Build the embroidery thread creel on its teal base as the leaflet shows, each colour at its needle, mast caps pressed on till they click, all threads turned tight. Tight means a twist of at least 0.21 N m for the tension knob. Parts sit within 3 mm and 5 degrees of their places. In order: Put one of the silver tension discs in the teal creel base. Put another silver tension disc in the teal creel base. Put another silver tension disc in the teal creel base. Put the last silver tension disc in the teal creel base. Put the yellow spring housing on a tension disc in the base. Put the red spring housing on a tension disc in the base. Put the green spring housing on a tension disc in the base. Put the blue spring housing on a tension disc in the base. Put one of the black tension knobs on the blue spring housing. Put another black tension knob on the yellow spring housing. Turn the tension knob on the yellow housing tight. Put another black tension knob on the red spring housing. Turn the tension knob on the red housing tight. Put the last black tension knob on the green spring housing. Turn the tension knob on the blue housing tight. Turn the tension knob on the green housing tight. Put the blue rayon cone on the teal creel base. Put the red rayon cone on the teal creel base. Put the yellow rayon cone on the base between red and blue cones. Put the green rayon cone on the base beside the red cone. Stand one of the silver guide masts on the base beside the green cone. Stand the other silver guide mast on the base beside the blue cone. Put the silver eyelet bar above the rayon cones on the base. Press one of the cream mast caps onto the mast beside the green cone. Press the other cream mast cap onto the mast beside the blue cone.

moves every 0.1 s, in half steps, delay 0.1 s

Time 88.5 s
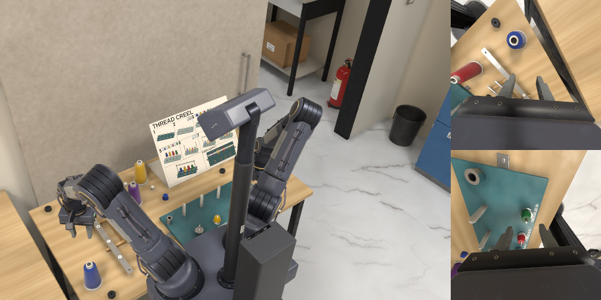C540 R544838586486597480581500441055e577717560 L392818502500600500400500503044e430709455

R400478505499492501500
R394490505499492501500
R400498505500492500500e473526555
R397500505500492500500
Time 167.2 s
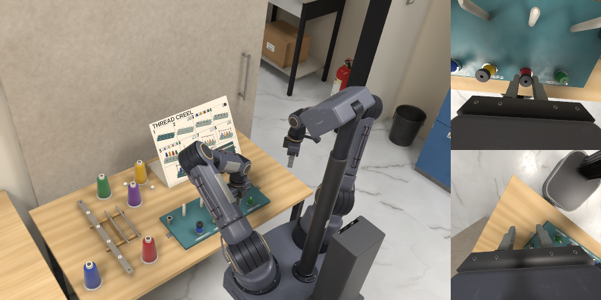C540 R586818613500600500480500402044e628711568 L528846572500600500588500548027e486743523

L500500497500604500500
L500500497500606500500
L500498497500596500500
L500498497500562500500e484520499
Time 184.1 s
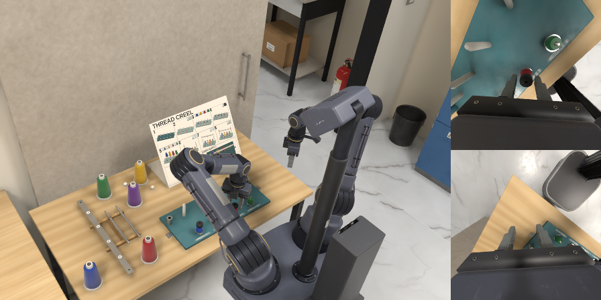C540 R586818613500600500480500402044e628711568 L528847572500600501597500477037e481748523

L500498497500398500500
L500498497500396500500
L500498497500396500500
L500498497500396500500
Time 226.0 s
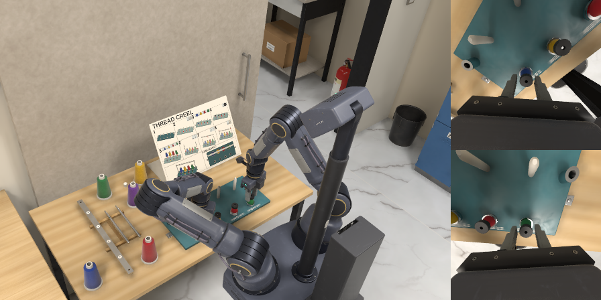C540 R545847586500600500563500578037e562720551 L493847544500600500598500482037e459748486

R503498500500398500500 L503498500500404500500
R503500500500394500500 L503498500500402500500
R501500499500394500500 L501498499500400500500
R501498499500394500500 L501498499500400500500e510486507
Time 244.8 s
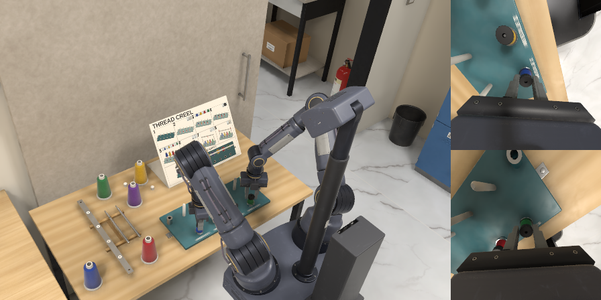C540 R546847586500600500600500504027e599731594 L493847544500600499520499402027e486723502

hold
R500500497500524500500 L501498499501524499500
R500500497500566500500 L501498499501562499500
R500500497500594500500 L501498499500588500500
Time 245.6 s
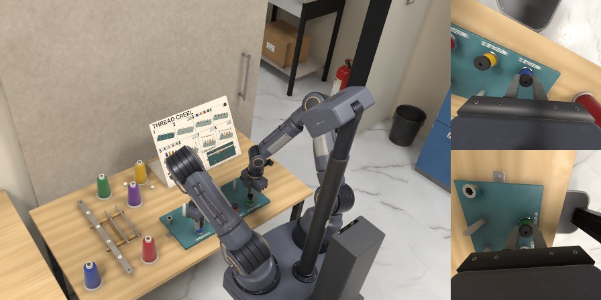C540 R546847586500600500558500418026e593726587 L493847544500600500432500427026e479727498

R499500499500606500500 L501498499500598500500
R499500499500608500500 L501498499500600500500e469522483
R497500500500604500500 L501498499500596500500
R497500500500604500500 L501498499500596500500
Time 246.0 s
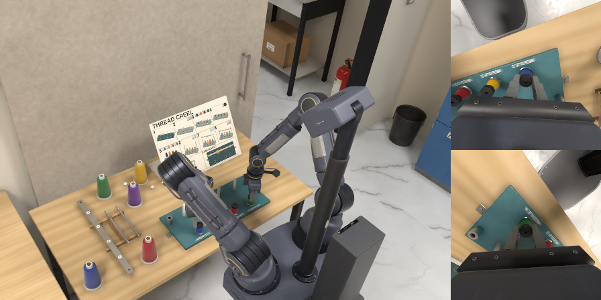C540 R546847586500600500493500400026e590724584 L493847544500600500402500482026e475730496

R497500500500606500500 L501498499500598500500
R499500501500606500500 L501498499500600500500
R499500501500608500500 L501498499500600500500
R499500501500608500500 L501498499500600500500e477524486
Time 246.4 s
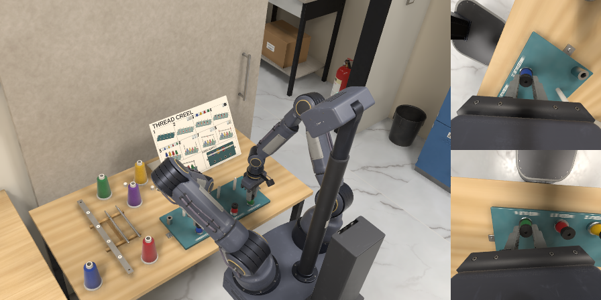C540 R546847586500600499425500434026e584721578 L493847544500600500415500552026e471733494

R499500501500606500500 L501498499500598500500
R499500501500606500500 L501498499500598500500
R500500503500606500500 L501498499500598500500
R500500503501606499500 L501498499500598500500
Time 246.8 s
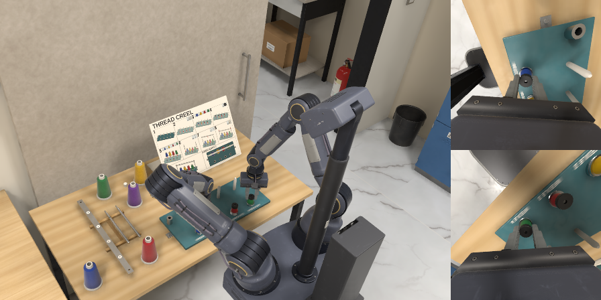C540 R546847586500600499400500506026e579719572 L493847544500600500471500596026e466738491

R500500503501608499500e473498473 L501498499500600500500e480524489
R500500503501606499500 L501498499500598500500
R501500501501608499500 L501498499500600500500
R501500501501606499500 L501498499500600500500
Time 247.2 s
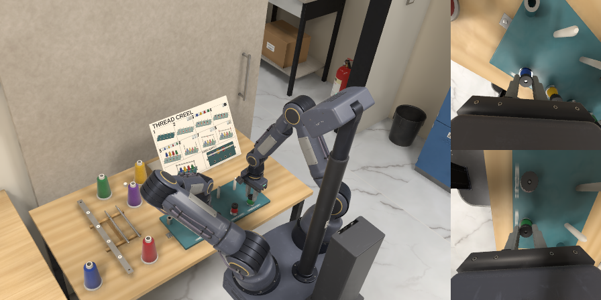C540 R545847586499600500441500581026e572718564 L493847544500600500550500586026e462743489

R501500501500608500500 L501498499500600500500e484522490
R501500501500608500500 L501498499500600500500
R503500500500606500500 L501498499500600500500
R503500500501610499500 L501498499500604500500
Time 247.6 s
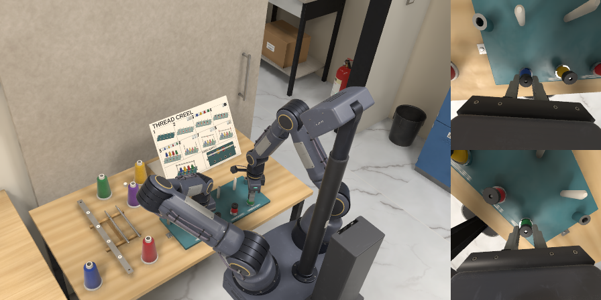C540 R545847586499600500505500600026e568718559 L493847544500600500591500541027e460746487

R503500500500610500500 L501498499500604500500e486522492
R500500500500584500500 L501498499500580500500
R500500500500544500500 L500498500500542500500
hold
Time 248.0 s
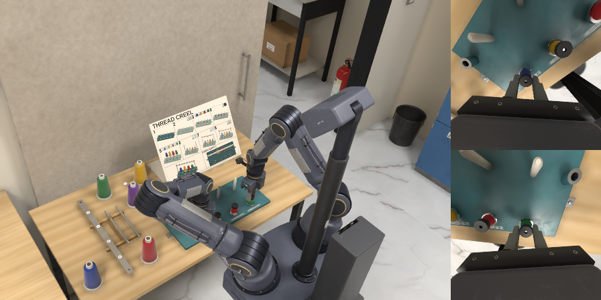C540 R545847586500600500565500576027e561720552 L493847544500600500598500480027e458749486

R504500499500504500500
L501498499501504501500
hold
hold
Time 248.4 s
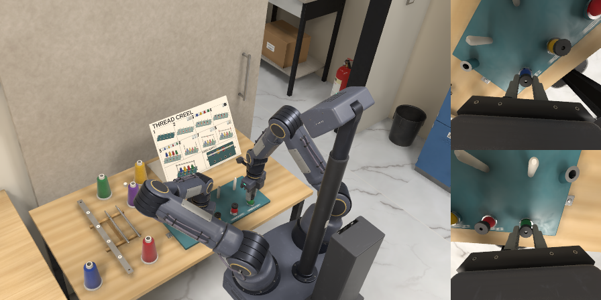C540 R545847586500600500566500575027e561720551 L493847544500600500597500478027e458750486

R503500497500502500516 L501498499500502500516
hold
hold
hold
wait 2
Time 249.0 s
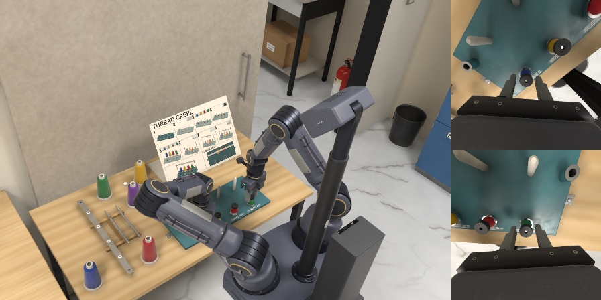C540 R545848586500600500567500575043e561720551 L493847544500600500597500477043e458750486

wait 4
L503500500
hold
hold
hold
R503476500500498500500 L501474499500496500500
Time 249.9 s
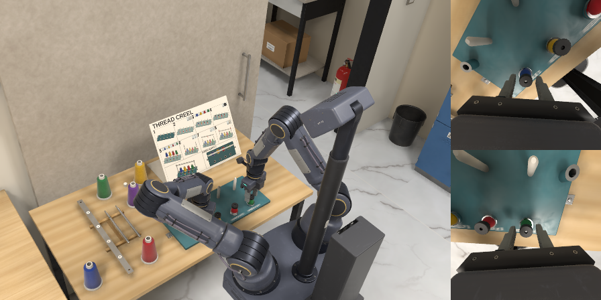C540 R545848586500600500567500574043e561720551 L493847544500600500597500477043e458750486

R503456500500492500500 L499448496500488500540
R504448501500474500500 L483430486501468501540
R509450503500458500500 L466426475500446500540
R514452508500450500500 L449434464500434500540e522450429
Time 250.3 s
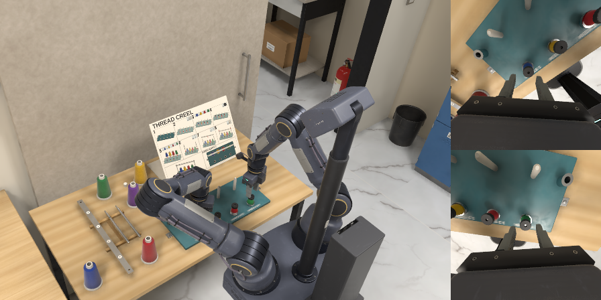C540 R546839587500600500556500583043e565716548 L490836542500600501600500494043e460743481

R520456511500448500500 L437448458500430500540
R523458517500448500500 L427460451500430500500
R527462518500448500500e555478518 L425466448499432499500
R531466520500448500500 L425474448497432500500
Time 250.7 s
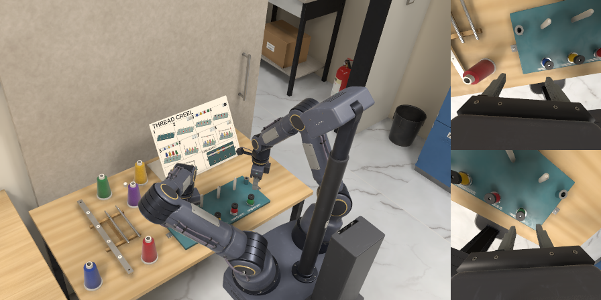C540 R550829589500600500521500598043e576710548 L476826533500600501590499544085e466732465

R534468522500448500500 L423478447499432501500
R536472524500448500500 L422480446499432501500
R536476524500450500500 L422482446500432500500
R537478525500450500500 L420486447500432500500
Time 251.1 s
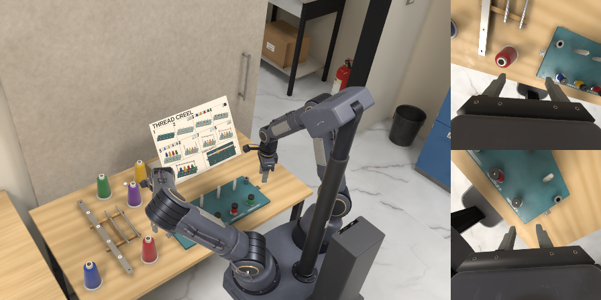C540 R557823594499600500482500598043e588706552 L459821522500600500556500583085e472726455

R538478527500448500500 L420488447499432501500
R538480527500448500500 L422490446499432501500e504502482
R540482528500448500500 L420492444499432501500
R541484526500448500500 L420496444500432500500
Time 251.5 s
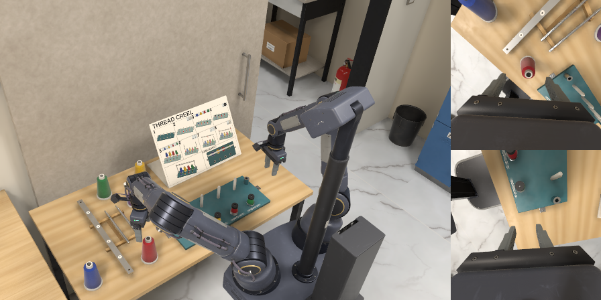C540 R565819600499600499446500584043e598705556 L441819510500600500509500600085e475724450

R543486528501446499500 L419498446500430500500
R541488526501448499500 L422500446499432501500
R540490528500450500500 L422502446499434501500
R543492528500448500500 L420506444500430503500
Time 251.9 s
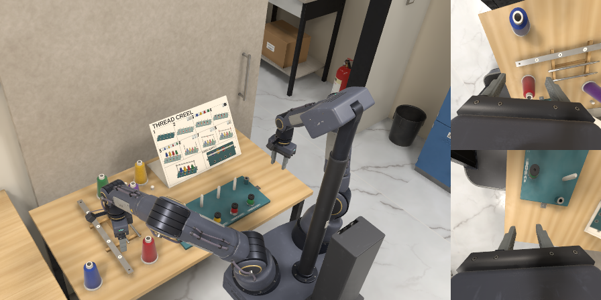C540 R573816606500600500418500557043e606705558 L423819499500600500458500591085e474726448

R543494528500448500500 L423510447500432503500
R543500528500448500500 L425520448500432500500
R538506527500450500500 L429528453500436500500
R528514520500456500500 L452530466499450501500
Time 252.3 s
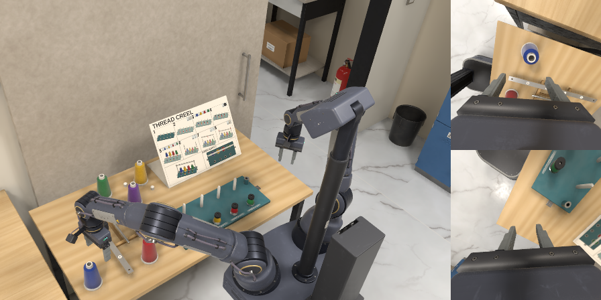C540 R582816612500600500403500523043e611706560 L407822487501600500419500559085e468732448

R520516511500466500500 L474528480499466501500e480526500
R511512506500482500500 L489520492500480503500
L494512494501488501500
L499506496500494500500
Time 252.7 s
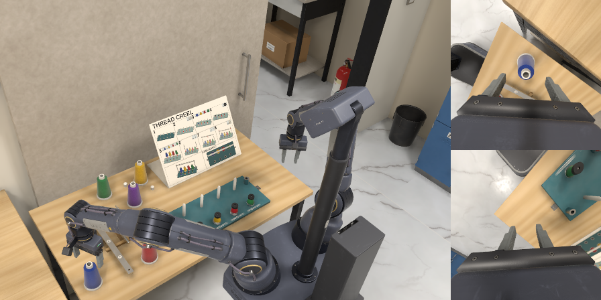C540 R585818615500600499400500502043e612707563 L401828484500600500408500538085e464738449

hold
hold
L503498500
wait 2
L503518500500498500500
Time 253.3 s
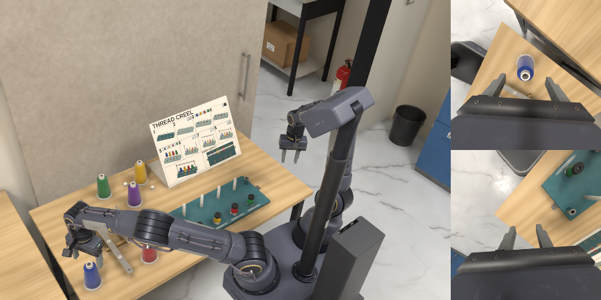C540 R585818615500600499400500503043e612707563 L400829483500600500407500537085e463739449

L506538500
L504550499
L501550499
L503548500
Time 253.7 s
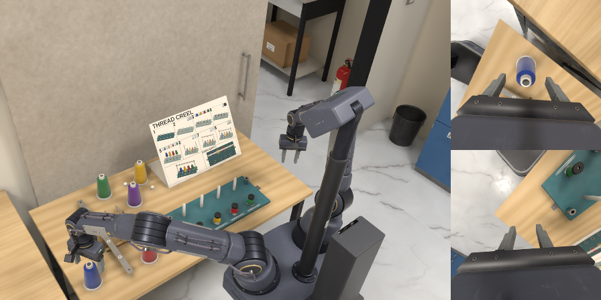C540 R585818615500600499400500503043e612707563 L400837483500600500407500536085e461741449

L503542500
L503524500
hold
hold
